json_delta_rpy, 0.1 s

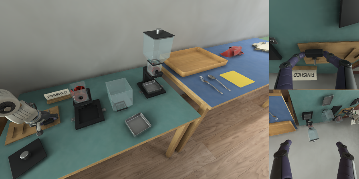R 339 -438 441, 69 56 -46, -47 83 30, 126, tips 0 -74 146, 0 74 147. L 498 454 33, 42 21 -88, -46 89 -1, 47, tips 0 32 146, 0 -31 147. Base. Camera 108 -5 591, 75 -4 -66, -6 -100 0

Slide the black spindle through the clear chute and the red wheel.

{"right": {"position": {"x": -0.4, "y": 0.0, "z": 0.1}}, "left": {"position": {"x": -12.2, "y": -13.9, "z": 9.6}, "rotation": {"roll": 0.0, "pitch": 0.0, "yaw": -0.5}, "grip": 0.25, "thumb": {"thumb_x": 0.0, "thumb_y": -1.3, "thumb_z": -0.2}}}
